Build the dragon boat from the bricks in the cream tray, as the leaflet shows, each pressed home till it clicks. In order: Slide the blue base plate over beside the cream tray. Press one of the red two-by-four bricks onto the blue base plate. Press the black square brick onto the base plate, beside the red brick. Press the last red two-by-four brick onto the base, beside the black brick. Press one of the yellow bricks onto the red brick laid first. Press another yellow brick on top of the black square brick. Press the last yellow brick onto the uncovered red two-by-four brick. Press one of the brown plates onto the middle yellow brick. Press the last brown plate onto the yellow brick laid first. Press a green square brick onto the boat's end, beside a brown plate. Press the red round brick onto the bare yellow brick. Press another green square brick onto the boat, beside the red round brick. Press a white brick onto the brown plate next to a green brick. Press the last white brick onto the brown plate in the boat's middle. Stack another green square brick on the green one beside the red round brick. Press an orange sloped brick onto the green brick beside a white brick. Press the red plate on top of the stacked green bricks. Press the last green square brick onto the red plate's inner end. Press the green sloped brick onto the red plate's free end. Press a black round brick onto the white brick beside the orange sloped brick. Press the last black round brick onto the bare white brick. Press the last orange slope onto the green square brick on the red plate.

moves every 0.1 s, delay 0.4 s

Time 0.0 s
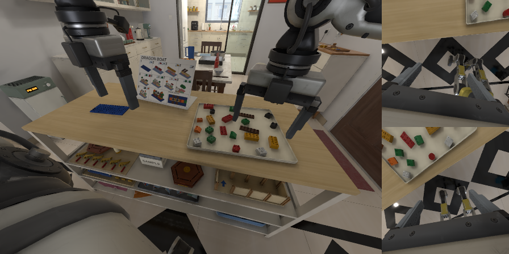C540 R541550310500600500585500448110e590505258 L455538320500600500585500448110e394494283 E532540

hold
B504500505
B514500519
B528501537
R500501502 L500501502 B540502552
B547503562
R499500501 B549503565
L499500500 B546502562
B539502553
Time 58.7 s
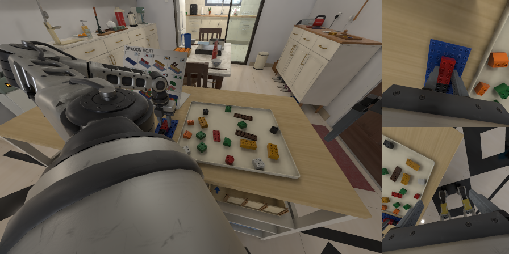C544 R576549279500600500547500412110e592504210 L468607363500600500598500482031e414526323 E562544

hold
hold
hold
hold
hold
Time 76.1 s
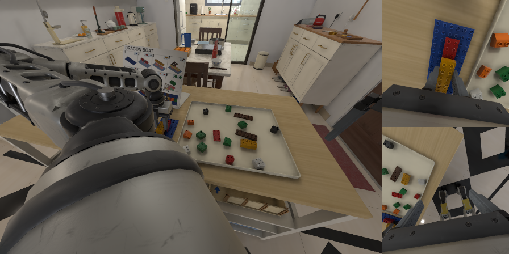C544 R576549279500600500547500412110e592503209 L466601352500600500598500481031e409525313 E562544

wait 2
L500500499
L500500496500499500500
L500501495
L500502497
L500504499
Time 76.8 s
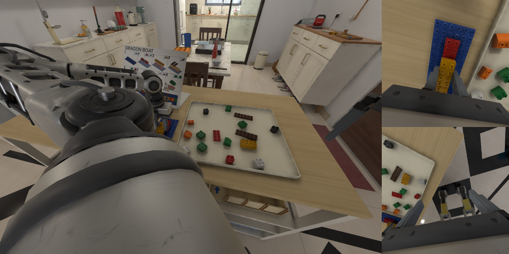C544 R576549279500600500547500412110e592503209 L466602352500600500598500481031e409525314 E562544

L500505500
L500506500
L500509500
L500511500
L500512500
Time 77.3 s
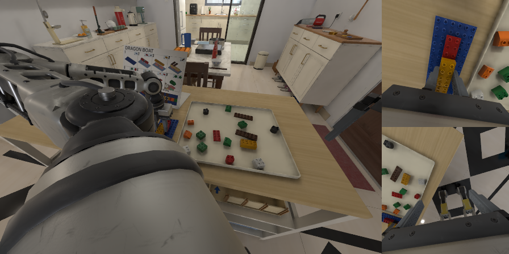C544 R576549279500600500547500412110e592503209 L466603351500600500598500482031e409525313 E562544

L500513500
L500515500
L500500501
hold
hold
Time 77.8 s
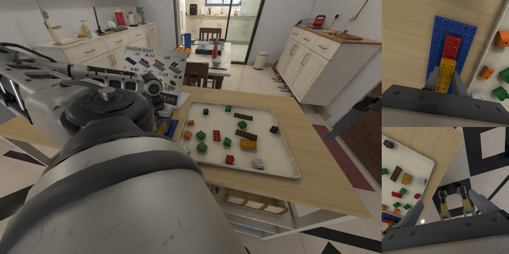C544 R576549279500600500547500412110e592504210 L466604351500600501598500482031e409525315 E562544

hold
hold
hold
L500500499500500500511
hold
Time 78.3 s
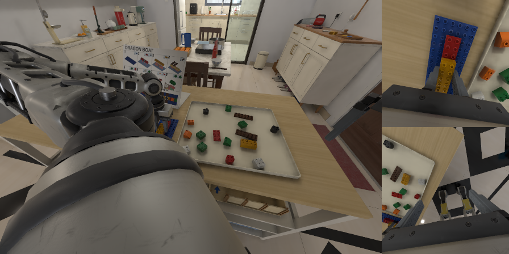C544 R576549279500600500547500412110e592503210 L466604351500600501598500482031e409525314 E562544

hold
hold
L502494500500501500500
L504481499500503500500
L515475497500509500500
L536483494500519500500
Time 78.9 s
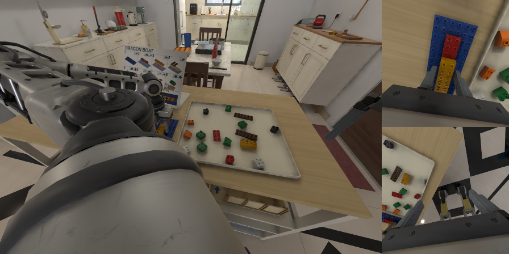C544 R576549279500600500547500412110e592503209 L466604351500600501598500482042e409525314 E562544

L554493491500526500500e525509542
L560498490500529500500e535512549
L561499489500529500500e544512550
L561500489500529500500
L562500489500530500500
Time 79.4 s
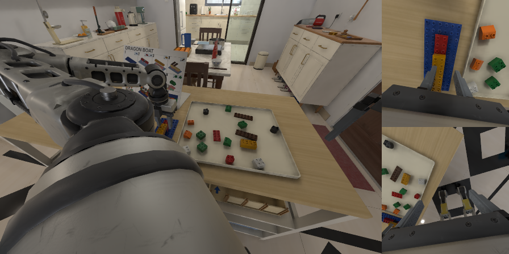C544 R576549279500600500547500412110e592503210 L474596349501600501595500468042e411524318 E562544

L561500489500530500500
L561500489500529500500
L561500489500529500500
L561500489500529500500
L561500489500529499500
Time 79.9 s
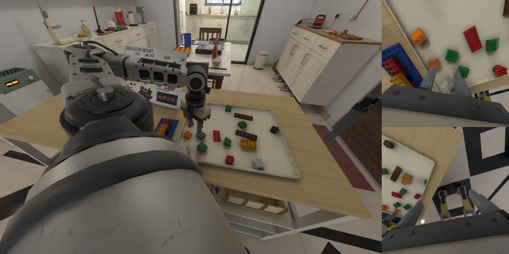C544 R576549279500600500547500412110e592504209 L506596344500600500565500424042e435530343 E562544

L560501490500528499500
L556505490500527500500
L546510492500524500500e546503496
L532516495500519499500
L518516498500512499500
